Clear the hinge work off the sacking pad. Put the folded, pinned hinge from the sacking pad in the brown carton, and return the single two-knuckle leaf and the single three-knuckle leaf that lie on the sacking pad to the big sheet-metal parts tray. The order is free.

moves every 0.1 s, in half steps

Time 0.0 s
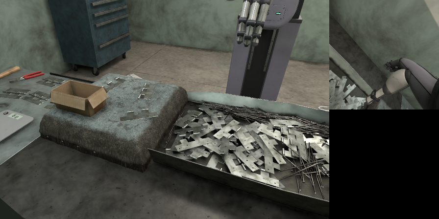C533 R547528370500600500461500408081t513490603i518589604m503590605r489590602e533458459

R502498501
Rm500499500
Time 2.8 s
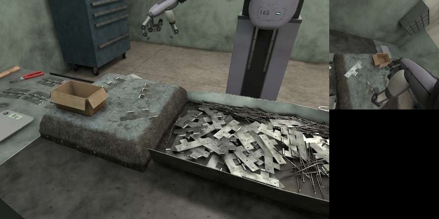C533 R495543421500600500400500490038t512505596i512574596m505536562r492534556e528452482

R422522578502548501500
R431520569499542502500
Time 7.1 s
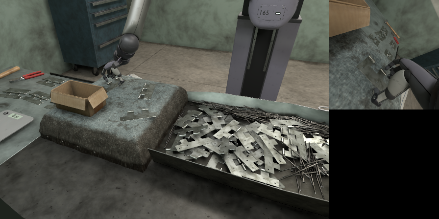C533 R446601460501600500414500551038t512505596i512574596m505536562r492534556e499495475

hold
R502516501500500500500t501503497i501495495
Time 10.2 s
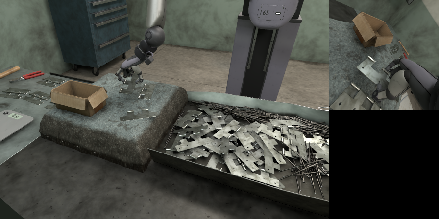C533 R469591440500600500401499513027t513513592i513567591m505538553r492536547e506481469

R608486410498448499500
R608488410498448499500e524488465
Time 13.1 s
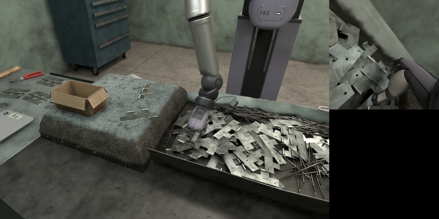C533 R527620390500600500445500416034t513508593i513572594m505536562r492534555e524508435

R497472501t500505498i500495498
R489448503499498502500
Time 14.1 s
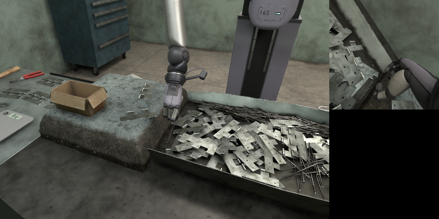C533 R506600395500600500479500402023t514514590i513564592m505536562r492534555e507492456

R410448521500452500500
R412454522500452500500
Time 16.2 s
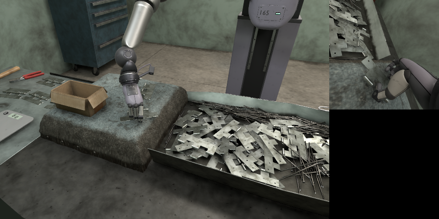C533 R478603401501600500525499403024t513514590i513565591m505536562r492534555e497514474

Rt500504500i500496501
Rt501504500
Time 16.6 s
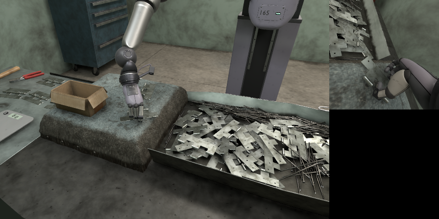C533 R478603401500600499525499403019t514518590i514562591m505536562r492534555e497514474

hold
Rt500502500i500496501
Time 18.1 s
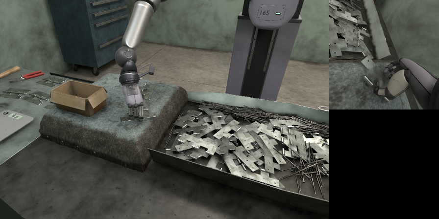C533 R478603401500600500525500403012t514522591i515556591m505536555r492534550e497514474

R502496501r500501498
R502486501m500501499
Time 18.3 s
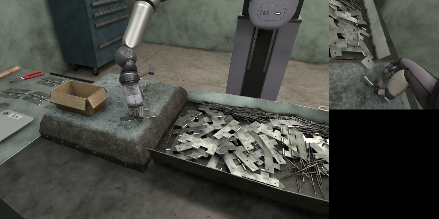C533 R478603401500600500525500403012t514522591i515555591m505536554r492534549e497514474

R502472501
R504456500
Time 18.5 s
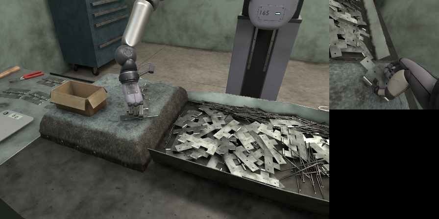C533 R478601401500600500526500403012t514521591i515555591m505537554r492535548e497513474

R519448495499504502500m500501499r500501499
R544452488500514500500
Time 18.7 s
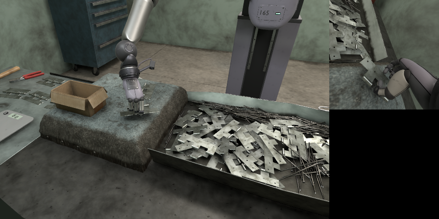C533 R479597401500600500525500403013t514521591i515555591m505538553r492535547e497510475

R573462477500524500500
R600474469500534500500
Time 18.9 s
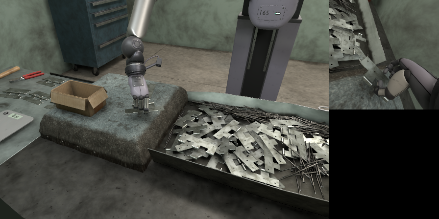C533 R485595399500600500518500402013t514521591i515555591m505538553r492536547e497505475

R619484464500542500500
R629492463500548500500
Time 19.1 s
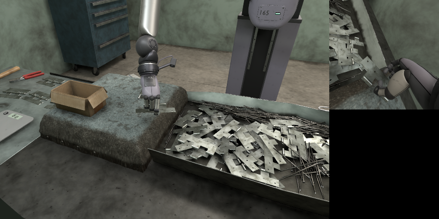C533 R495594395500600500507500400013t514521591i515555591m505538553r492536547e499498471

R634502463500550500500
R634514463500552500500e594444370
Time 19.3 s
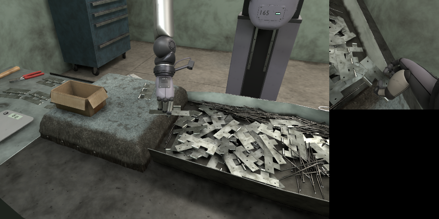C533 R505594392501600500493500400013t514521591i515555591m505538553r492536547e505491462

R634530463500554500500e604474368
R629548463501554503500e612504370
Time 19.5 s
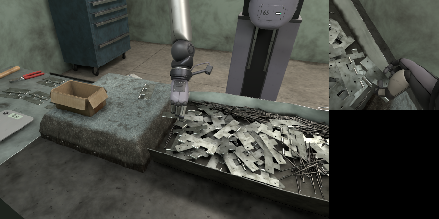C533 R515596389501600500478500402013t514521591i515555591m505538553r492536547e512488451

R625564465501554503500e617532378
R623576466501552503500
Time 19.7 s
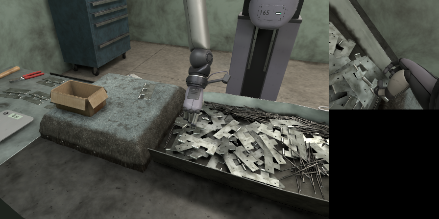C533 R525601386500600500464500407013t514521591i515555591m505538553r492536547e521489441

R610584472500546500500
R589586477500538500500
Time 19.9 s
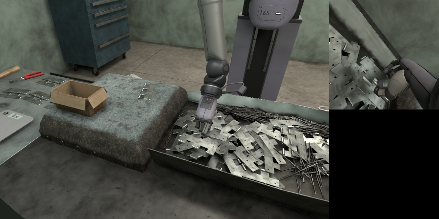C533 R534608384500600500453500412013t514521591i515555591m505538553r492536547e530494433

R561582486500526500500
R536570493
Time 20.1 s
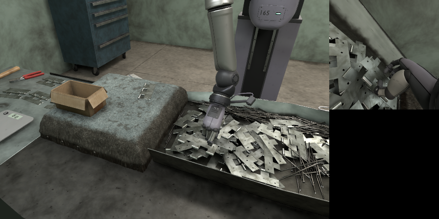C533 R538615382500600500447500416013t514521591i515555591m505538553r492536547e536501429

R518552496t500506497i500494498
R507530499t500500499i500499500
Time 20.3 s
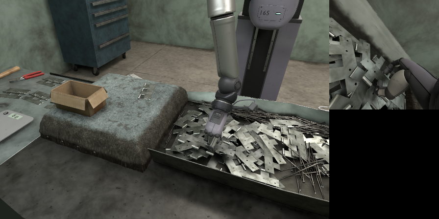C533 R540619382500600500445500416013t514521591i515555592m505538553r492536547e538506427

Rt500498500i500501500
Rt499497500i500503499
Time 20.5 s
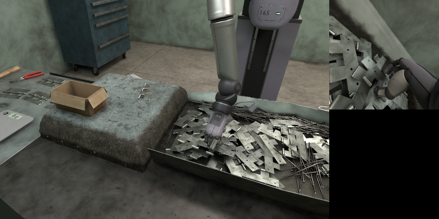C533 R540620382500600500445500416014t514520591i515556591m505538553r492536547e538507427

Rt500496500i500505500
Rt499496500i499506500m500499504r500499504
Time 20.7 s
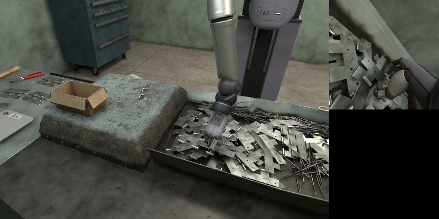C533 R540620382500600500445500416018t514518591i515559591m505538553r492536547e538507427

Rm500500505
Rm500500505r500499505
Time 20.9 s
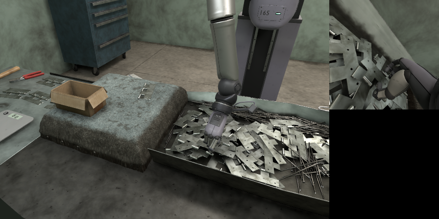C533 R540620382500600500445500416021t513516591i514562591m505538557r492535551e538507427

Ri499501500m500500505r500499504
Rm500499504r500499504
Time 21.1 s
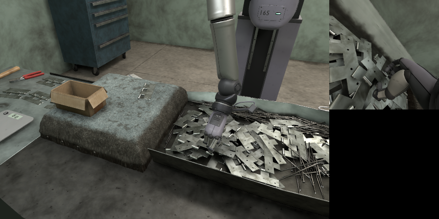C533 R540620382500600500445500416022t513516591i514562591m505537560r492534553e538507427

Rt500500499m500499503
hold
Rm500500501
hold
R500494500t500496500i500505500
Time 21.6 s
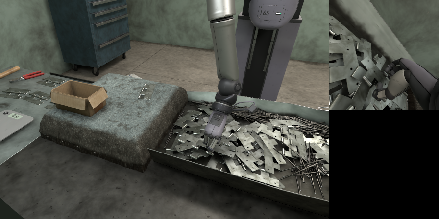C533 R540620382500600500445500416021t513516590i514562591m505537562r492534555e538507427

R497472505t499489505i499512505
R490448513500504500500
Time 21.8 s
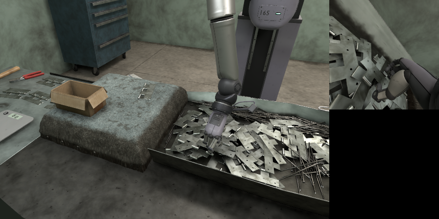C533 R540619382500600500445500416028t513512592i513568593m505537562r492534555e538507427

R473432531500516500500t499493504
R454430552500530500500
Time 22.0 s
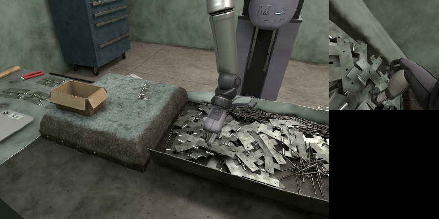C533 R538614384500600500444500417037t512506595i513574596m505537562r492534555e537502428

R436434572500542500500t500499501
R427438585500548500500
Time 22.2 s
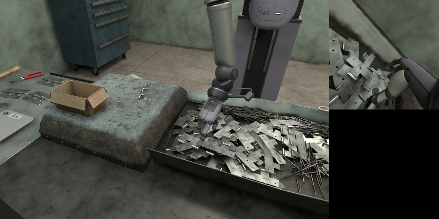C533 R534609389500600500436500423039t512505596i513574596m505537562r492534555e535496431

R422440589500550500500
R421442591500550500500
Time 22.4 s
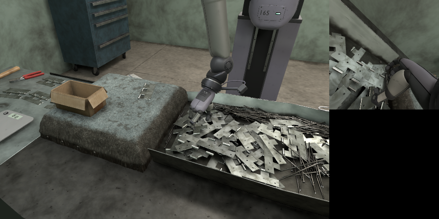C533 R527604395500600500426500433039t512504596i513574596m505537562r492534555e531491434

R420446593500550500500e452444556
R419450594500550500500e453450559
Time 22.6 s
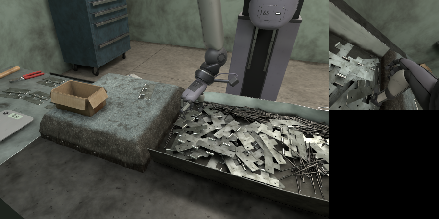C533 R521600403500600500417500444039t512504596i513574596m505537562r492534555e527486438

R418456596500550500500e454454561
R416460595502548501500e458460561
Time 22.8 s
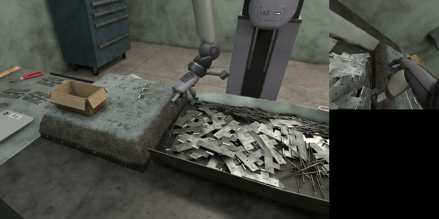C533 R514596410500600499411500455039t512504596i513574596m505537562r492534555e524482443

R415466597502548501500
R415472597502550501500
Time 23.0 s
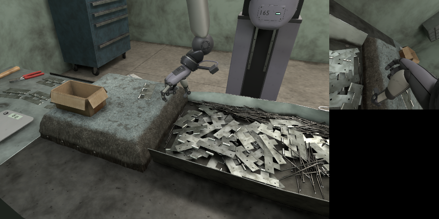C533 R508594418500600500405500467039t512504596i513574596m505537562r492534555e520479448

R414478599500550500500
R414482599500550500500
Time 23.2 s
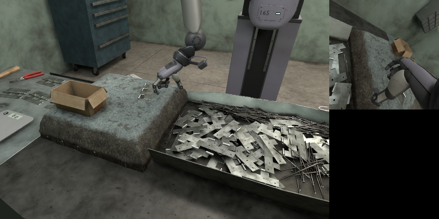C533 R501592425500600500402500481039t512504596i513574596m505537562r492534555e517477453

R416486595500548500500
R421486591502544501500
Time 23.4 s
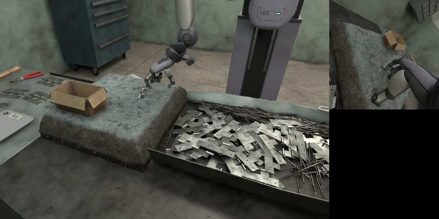C533 R494591433501600499400500494039t512504596i513574596m505537562r492534555e515476458

R431488578502538501500
R446490564502532501500
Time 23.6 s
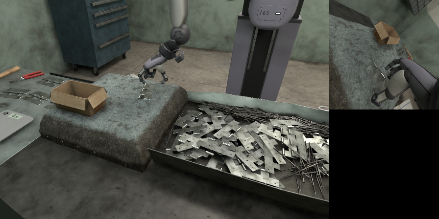C533 R488590440500600500400500505039t512504596i513574596m505537562r492534555e513475461

R465494542
R483496522
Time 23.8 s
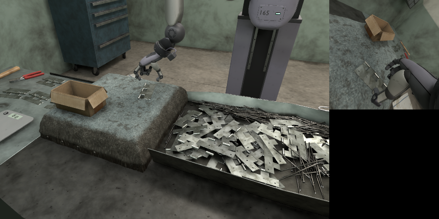C533 R484589444500600500401500513039t512504596i513574596m505537562r492534555e512474463

hold
hold
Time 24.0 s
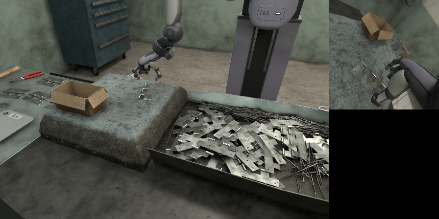C533 R483589445500600500401500514039t512504596i513574596m505537562r492534555e512474464

hold
R499522502
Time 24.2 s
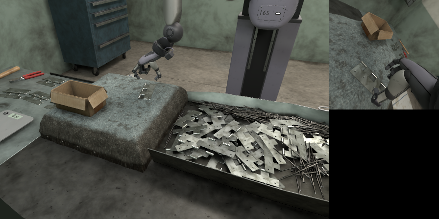C533 R483589445500600500401500514039t512504596i513574596m505537562r492534555e512474464

R496546502
R495566504500502500500
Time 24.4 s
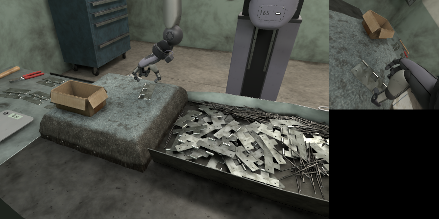C533 R483593445500600500401500514039t512504596i513574596m505537562r492534555e511476463

R495570504
R497560501
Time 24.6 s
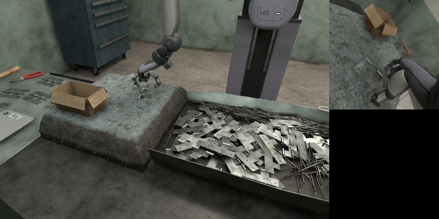C533 R482599446500600500401500515039t512504596i513574596m505537562r492534555e509482462

R499548502
R502530501
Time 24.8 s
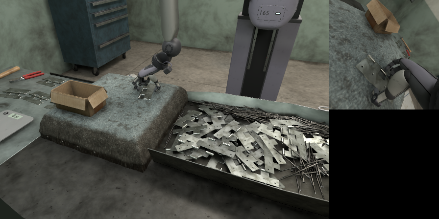C533 R482602446500600500401500515039t512504595i512574596m505537562r492534555e507486461

R502516501
Rt501506495i500494495
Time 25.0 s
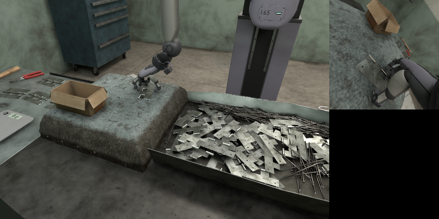C533 R482602446500600500401500515039t512505595i512575595m505537562r492534555e507486460

hold
Ri501494497
